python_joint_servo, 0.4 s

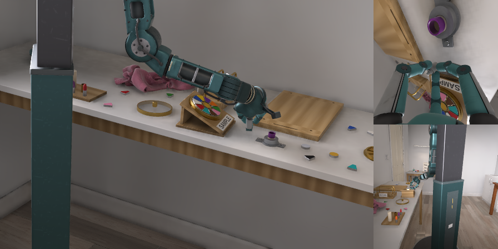R joints 17 2 74 72 -46 123, 486 46 46, 26 54 -80, -93 -10 -36, 13, tips 0 -18 152, 8 5 149, -14 8 152. Torso joints 809. Base. Camera -106 -1676 761, 20 90 -38, 98 -18 9
arm.servo_j([0.294, 0.037, 1.289, 1.258, -0.799, 2.145])
arm.gripper.move(0.013)
arm.move_thumb(0.000, -0.018, 0.152)
arm.move_index(0.008, 0.005, 0.149)
arm.move_middle(-0.014, 0.008, 0.152)
torso.move(0.809)
base.move(0.000, 0.000, 0.000)

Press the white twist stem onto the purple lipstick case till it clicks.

arm.servo_j([0.290, 0.062, 1.190, 1.317, -0.768, 2.079])
arm.gripper.move(0.000)
arm.move_thumb(0.000, -0.013, 0.150)
arm.move_middle(-0.008, 0.005, 0.148)
